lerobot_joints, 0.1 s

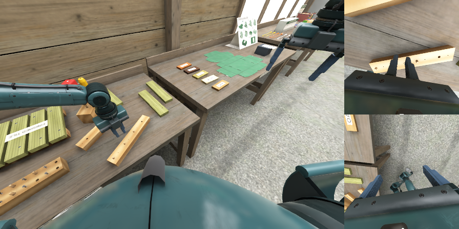R joints 123 71 -99 89 -79 112 -121, 421 -444 317, 1 1 -100, -64 -77 -1, 110. L joints 102 43 -118 110 91 -69 100, 423 185 68, 0 0 -100, 58 -81 0, 20. Torso joints 331. Base. Camera 108 -10 498, 67 -8 -73, -12 -99 0
{"right_j1.pos": 122.6, "right_j2.pos": 71.2, "right_j3.pos": -98.7, "right_j4.pos": 88.9, "right_j5.pos": -79.3, "right_j6.pos": 111.7, "right_j7.pos": -121.4, "right_grip.pos": 100, "left_j1.pos": 101.6, "left_j2.pos": 43.3, "left_j3.pos": -117.7, "left_j4.pos": 110.3, "left_j5.pos": 91.3, "left_j6.pos": -68.7, "left_j7.pos": 100.5, "left_grip.pos": 18, "t1.pos": 331.2, "forward.pos": 0.0, "left.pos": 0.0, "turn_left.pos": 0.0}

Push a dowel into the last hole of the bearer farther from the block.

{"right_j1.pos": 122.6, "right_j2.pos": 71.3, "right_j3.pos": -98.8, "right_j4.pos": 88.9, "right_j5.pos": -79.4, "right_j6.pos": 111.7, "right_j7.pos": -121.4, "right_grip.pos": 100, "left_j1.pos": 103.8, "left_j2.pos": 53.2, "left_j3.pos": -119.8, "left_j4.pos": 115.7, "left_j5.pos": 89.4, "left_j6.pos": -69.8, "left_j7.pos": 96.3, "left_grip.pos": 18, "t1.pos": 331.5, "forward.pos": 0.0, "left.pos": 0.1, "turn_left.pos": 0.0}
